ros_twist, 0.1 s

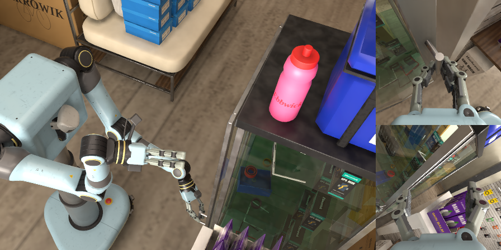R 608 -49 764, 84 49 -25, 49 -45 75, 104. L 668 57 143, 63 -44 -65, -57 -82 0, 12. Camera 821 -520 1629, -22 54 -81, 90 43 4

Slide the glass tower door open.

right_twist: {linear: {x: 0.000, y: -0.001, z: 0.000}, angular: {x: 0.00, y: 0.00, z: 0.00}}
right_gripper: {position: 0.104}
left_twist: {linear: {x: -0.127, y: 0.010, z: 0.000}, angular: {x: -0.07, y: 0.02, z: -0.43}}
left_gripper: {position: 0.000}
